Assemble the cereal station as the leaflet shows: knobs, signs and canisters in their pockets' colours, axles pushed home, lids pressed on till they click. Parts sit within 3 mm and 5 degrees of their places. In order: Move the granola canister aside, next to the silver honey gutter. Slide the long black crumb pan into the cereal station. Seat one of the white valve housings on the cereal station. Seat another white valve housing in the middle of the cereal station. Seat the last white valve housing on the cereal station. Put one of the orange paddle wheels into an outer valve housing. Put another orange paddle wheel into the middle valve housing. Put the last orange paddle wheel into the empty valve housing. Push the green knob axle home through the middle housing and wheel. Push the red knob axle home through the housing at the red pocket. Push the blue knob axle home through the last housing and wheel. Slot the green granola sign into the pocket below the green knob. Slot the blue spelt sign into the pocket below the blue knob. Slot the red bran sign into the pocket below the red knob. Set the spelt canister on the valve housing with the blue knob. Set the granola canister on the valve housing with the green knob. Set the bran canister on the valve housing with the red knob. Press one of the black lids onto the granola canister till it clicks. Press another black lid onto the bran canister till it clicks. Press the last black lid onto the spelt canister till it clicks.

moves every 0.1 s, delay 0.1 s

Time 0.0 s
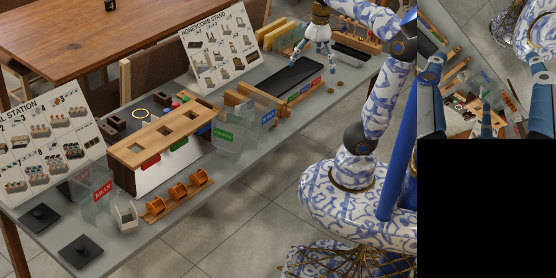C538 R595744665500600499468499405142t500418647i571541647m429541647e647695604

hold
R500498500
R500493500e500493500
R500486500e500485500
R500480500e500480500
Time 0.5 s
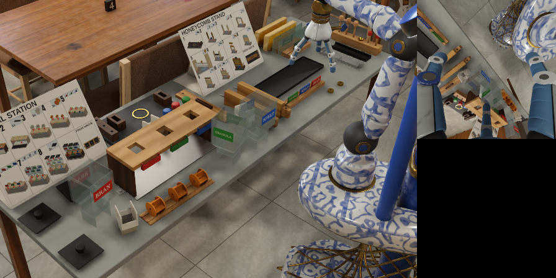C538 R595741665500600499467499405142t500418647i571541647m429541647e647692604

R500475500e499479500
R500474500e499479500
R500477500e499479500
R500479500e500479500
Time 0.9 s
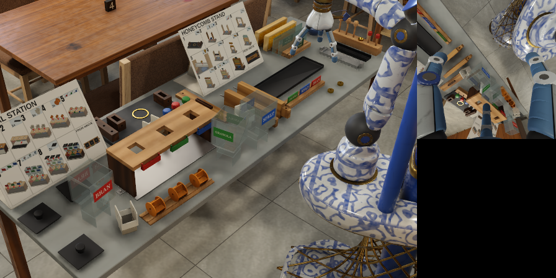C538 R595731665500600499467499405142t500418647i571541647m429541647e646683604

R500479500e500479500
R500479500e500479500
R500480500e500479500
R500480500e500479500
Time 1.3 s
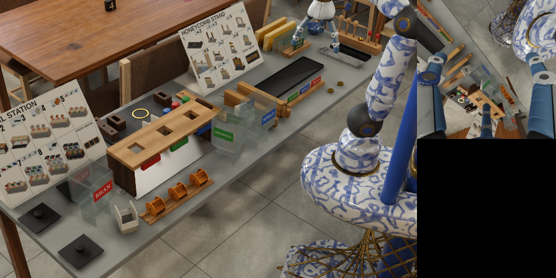C538 R594722665500600499467499405142t500418647i571541647m429541647e646674604

R500479500e500479500
R500479500e500479500
R500479500e500479500
R500480500e500479500
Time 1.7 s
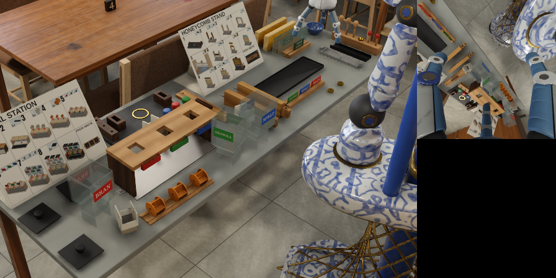C538 R594713665500600499467499405142t500418647i571541647m429541647e646666604

R500484500e501479500
R500490500e502484500
hold
hold
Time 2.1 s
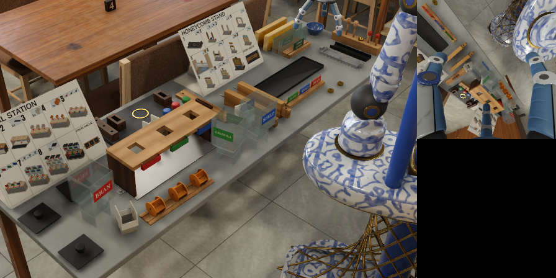C538 R595708665500600499468499405142t500418647i571541647m429541647e647659604

hold
hold
hold
B503499494
B509495480
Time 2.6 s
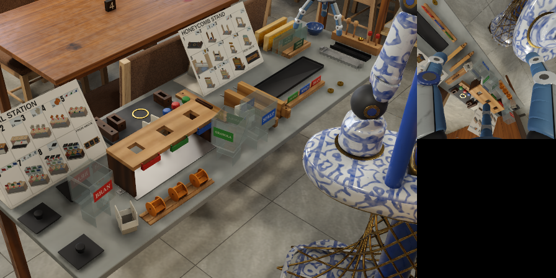C538 R595708665500600499467499406142t500418647i571541647m429541647e647659604

B515491464
B521488450
B526485439
B529483433
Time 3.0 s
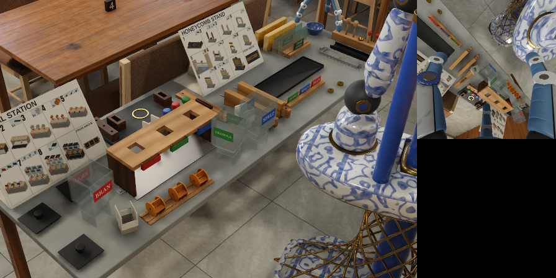C538 R599708678499600500454499411142t500418647i571541647m429541647e642659611

R500500502 B529482430
B529482432
B526484438
B521488450
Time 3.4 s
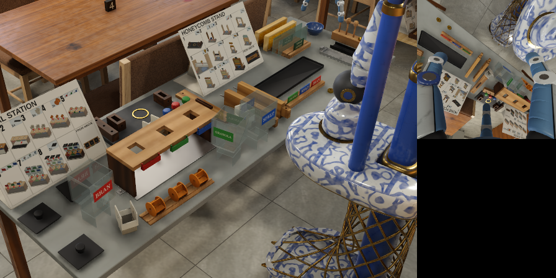C538 R608708697499600499438499422142t500418647i571541647m429541647e637659622

B516491462
B509495479
hold
hold
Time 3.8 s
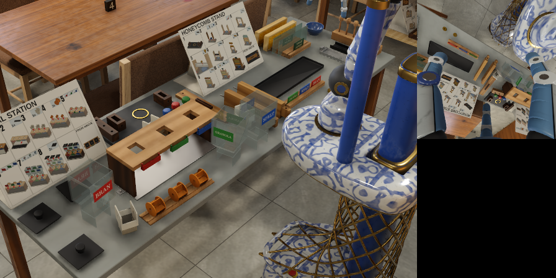C538 R612708703499600499432499427142t500418647i571541647m429541647e635659626

hold
hold
R492504494t500503500i498499500m502499500
R482508486t500508500i493496500m507496500
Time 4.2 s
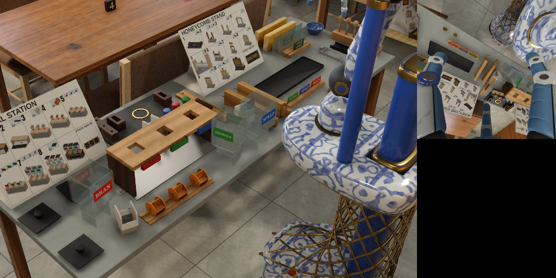C538 R611709702499600500432499427142t500419647i570541647m430541647e636659625

R471513479t500512500i490494500m510494500
R463517474t500511500i491495500m509495500
R456521469t500508500i491495500m509495500
R453523466500501501500t500506500i491495500m509495500
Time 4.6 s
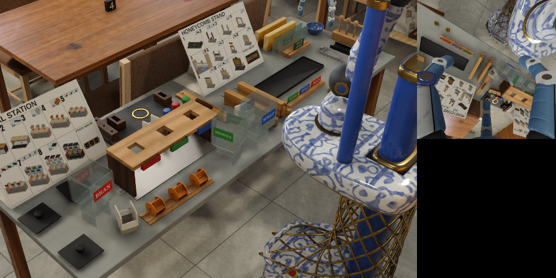C538 R596716691500600500432500427120t500432647i559534647m441534647e639661622

R452524465500505501500t500505500i491495500m509495500
R452524465500509501500t500505500i497498500m503498500
R452526465499512501500t500506500i497498500m503498500
R452527465499514502500t500501500i493496500m507496500
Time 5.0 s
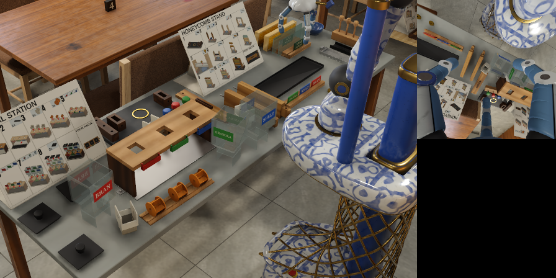C538 R577727675501600500424501435105t500439647i552530647m448530647e637660621

R453527465499515502500t500498500i499500500m501500500
R453528464499517501500t500502500i500500499m500500499
R452529465500518501500t500508500i492495500m508495500
R453529465500518502500t500503500i501500500m499500500
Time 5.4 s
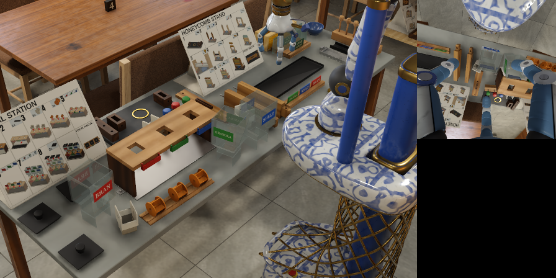C538 R557739660501600500410501455098t500441647i549528647m451528647e628658624

R454530464499519502500t500501500
R454530465499520502500
R454530465499521502500
R454531465499521502500
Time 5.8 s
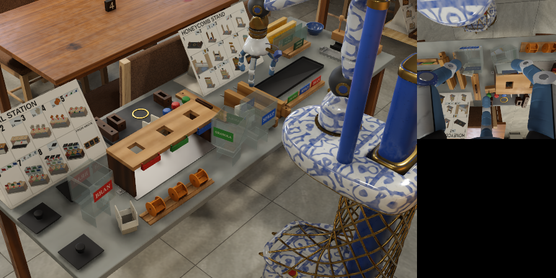C538 R538752645501600500401501483099t500442647i550528647m450529647e611657629

R454532465499521502500
R455532465500520502500
R455533464500521502500
R455534465499521502500
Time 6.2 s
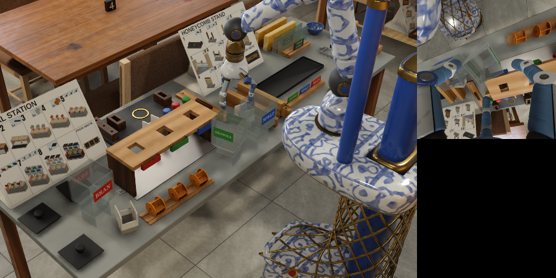C538 R520766630501600501401501514099t500442647i550529647m450529647e590661632

R456535466499520502500
R457535466499519502500e451524487
R457536465500519502500
R456536465500519502500
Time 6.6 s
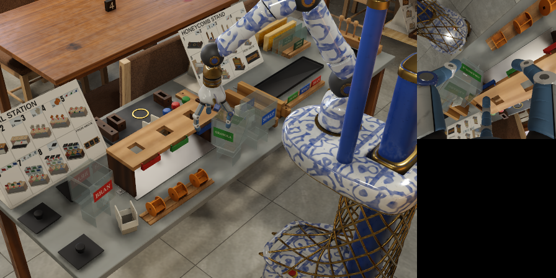C538 R502781615501600500409501542100t500442647i550529647m450529647e568672628

R456537466500518502500
R458537467499516502500
R460536467499514501500
R463535470500513501500
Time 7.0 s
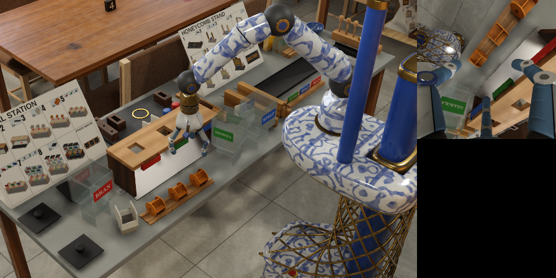C538 R485796600501600500422501562100t500442647i550529647m450529647e550689618

R469532474500510502500
R476529480500507502500
R485525488
R492521496
